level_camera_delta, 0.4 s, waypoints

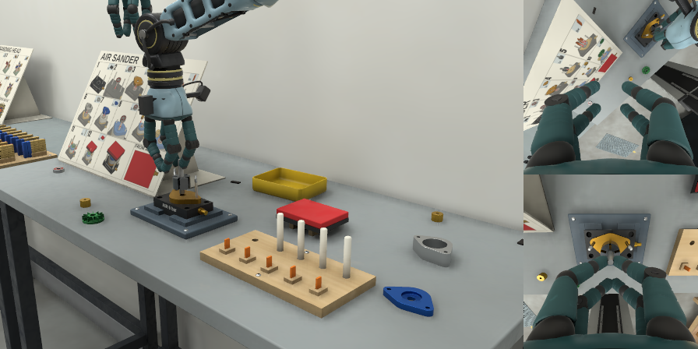R -161 266 946, 1 100 0, 71 -1 -70, 4, tips 19 -10 130, 19 10 131, -19 7 130, -19 -4 130. L -253 46 1123, 0 100 0, -9 0 -100, 28, tips 18 22 131, 19 -22 131, -19 -22 131, -19 22 131. Base. Camera 1258, 0 29 96, 100 1 0

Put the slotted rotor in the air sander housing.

R500512500500500500496t500509496i500485493m500486493r500514492 L500500500500500500501t500499499i500500499m500500500r500500500 B500500500
